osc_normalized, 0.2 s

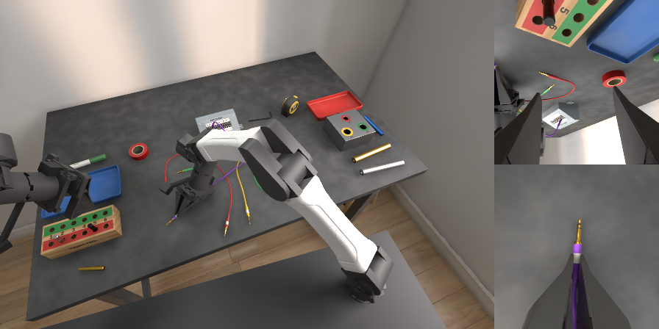R 376 93 14, -30 47 -83, 84 54 0, 6. L 399 298 149, 45 -37 -81, 70 71 6, 70. Camera 24 -19 696, 56 -15 -82, -26 -97 0

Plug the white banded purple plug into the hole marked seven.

[-0.029, -0.025, 0.024, 0.001, -0.002, 0.061, 1.00, 0.000, 0.000, 0.000, 0.000, 0.000, 0.000, -0.86]
